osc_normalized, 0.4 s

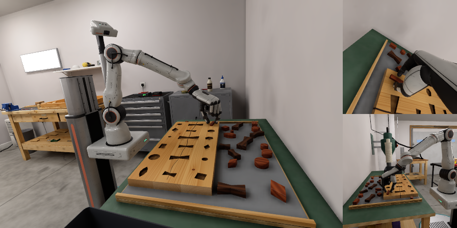R 642 95 64, 6 -1 -100, 98 -20 6, 12, tips 22 42 176, 22 89 178, 10 64 90, -14 59 81, -31 59 74. Base. Camera 727 -876 369, -31 92 -25, 95 29 -10

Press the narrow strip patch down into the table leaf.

[-0.117, 0.025, 0.073, 0.028, 0.104, -0.003, 0.68, 0.000, 0.009, -0.001, 0.000, 0.013, -0.003, -0.006, -0.004, 0.055, 0.001, -0.013, 0.048, 0.004, -0.017, 0.042, 0.000, 0.000, 0.000]
